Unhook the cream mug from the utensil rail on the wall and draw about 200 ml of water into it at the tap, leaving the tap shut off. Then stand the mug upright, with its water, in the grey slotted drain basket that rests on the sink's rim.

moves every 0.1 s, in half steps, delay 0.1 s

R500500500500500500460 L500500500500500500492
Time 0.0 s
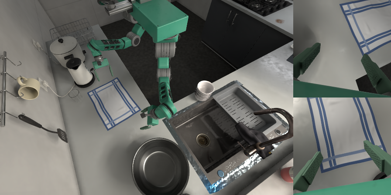C558 R409716424518584448417485447104e460697519 L484716333441580510503490599104e522700415

R500494500498500501460 L500494500498500501500
R500482500497500504460 L499484498496500500500
R498468501494494510500 L498468496489498496500
R496458502491486518500 L495450496481498494500
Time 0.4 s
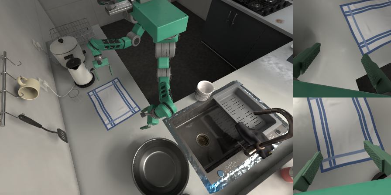C558 R409714424516583447417483447103e461697520 L484714333441580508503492600104e522700415

R493458504489472528460 L485448492472492485500
R493464508488458538460 L471454488465484475500
R491472513490448546460 L456462484457474473500
R490478516491442549460 L448464482452466477500
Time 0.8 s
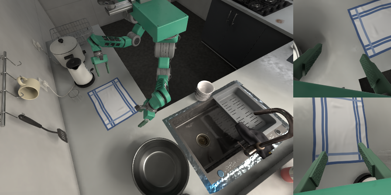C558 R408706425511582444436462433071e461697520 L480705331452587487496512599096e522701417

R490482516494442550468 L444464482451462487500
R491484513494442550500 L439462482453462499500
R491486513494442550500 L436462485455464509500
R492486515497440551500 L435464486456466520500
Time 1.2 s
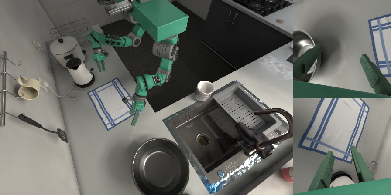C558 R406703428505582443483444419035e461699520 L469698328466579449474544586096e523708423

R490486516497440551500 L433464487459470530500
R492486515499440550500 L432464490461474538500
R490488516499440552500 L431462492462480544500
R490488516501442551500e493520495 L429462493464484548500e522512511
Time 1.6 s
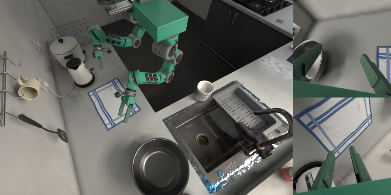C558 R404700431500582442536446424034e461702521 L455690325466554423448557564096e528714427

R490488516503442550500 L428462496468490552500
R491488513503442550500 L429464498470496556500
R491488513504440552500 L428462499474502558500
R492490515506442551500 L428466500478508558500
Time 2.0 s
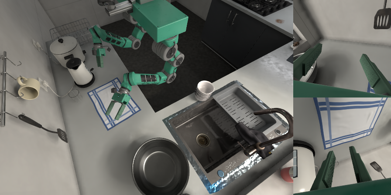C558 R402698434495581442578467447034e460705520 L441682325457522412426547548096e533717429

R490488516506442551500 L427466501482514561500
R490486516506442551500 L428466503484520562500
R492488515508442552500 L428466505490526559500
R492488515510442551500 L429468507493532557500
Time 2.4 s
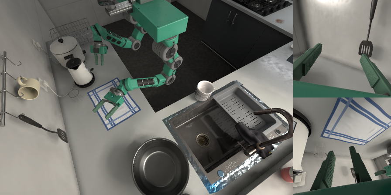C558 R401695438489581442599501483034e460708520 L426675325446491416417519552096e532720427

R491488513512442550500 L429468507497538555500
R490488516512442550500 L430470509499542552500
R491490513512448546500 L439474508504542543500
R493492513510460537500 L451480509506536533500
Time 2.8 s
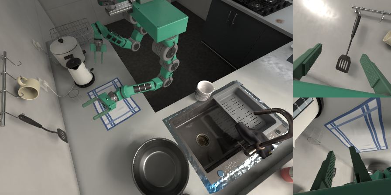C558 R399693441484580442591535523034e459710519 L412669327434468433431492572096e526723424

R496492509508466529500 L462484508505530527500
R496494509507468528500 L465486506505530522500
R494492510510462533500e492512493 L457484508507536523500
R493492513514456540500 L448480513513546525500
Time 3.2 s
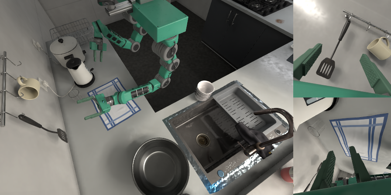C558 R397691443480579443573551546034e458712519 L404666328427457446451478584096e521721420

R489488514515450546500 L441478512515554526500
R489488514518446549500 L439480513518558522500
R491488518519444551500 L440482515522562516500
R492488515521444550500 L440480515524564512500
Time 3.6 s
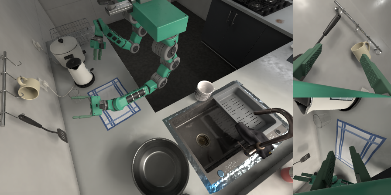C558 R396689445475578443533562571034e457714517 L393662331420449470489463592096e514712413

R490490516523446549500 L442482514526562507500
R492490515523446549500 L445484515526562503500
R491490513520452544500 L448486513526560498500
R493492513518460536500 L450488512528558493500
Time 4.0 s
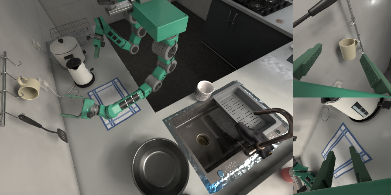C558 R394687449469577444484554583034e456716517 L382658334415448497529448581096e504707403

R495494507513472525500 L458490510527550491500
R498498505508482516500e504498503 L467490510522542491500
R499498503505490509500 L477496507516530492500
L484498504510518493500
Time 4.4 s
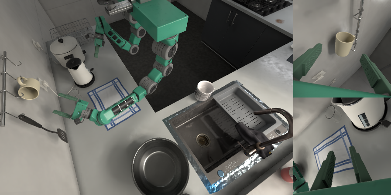C558 R393686450467576445461542582034e455717516 L374656335414451516549434558096e495700393

L490502503504508495500
L496498502502504499500
hold
hold
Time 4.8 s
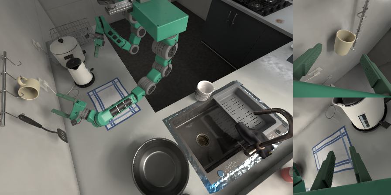C558 R393686450467576445460542582034e455717517 L372656336414452520551431552096e492698390

L486492507
L468484516
L445470528503500501500
L430464535
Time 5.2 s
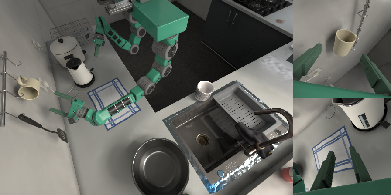C558 R393686450467576445460542582034e455717517 L368654338414452520551431552096e491697390

L427462537503498501500
L431464533503498501500
L443468525
L451472518
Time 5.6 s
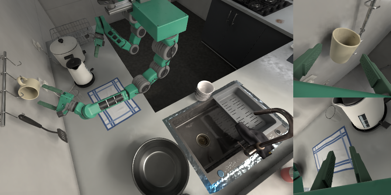C558 R393686450467576445460542582034e455717517 L354647345415451519551431551096e483693390

L456476511
L458476510
L462478508
L466482508
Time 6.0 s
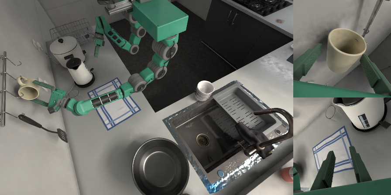C558 R393686450467576445460542582034e455717517 L345642347415451519551431551096e477688389

L480488505
hold
L500500500
L500500500500500500464
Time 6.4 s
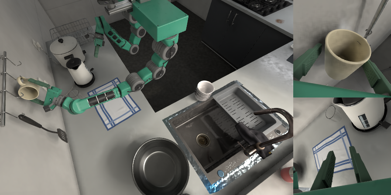C558 R393686450467576445460542582034e455717517 L342640348415451519551431551096e473685388

hold
hold
hold
hold
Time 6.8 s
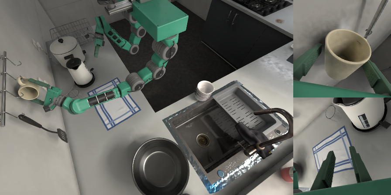C558 R393686450467576445460542582034e455717517 L342640348415451519551431551093e473685388

hold
hold
hold
hold
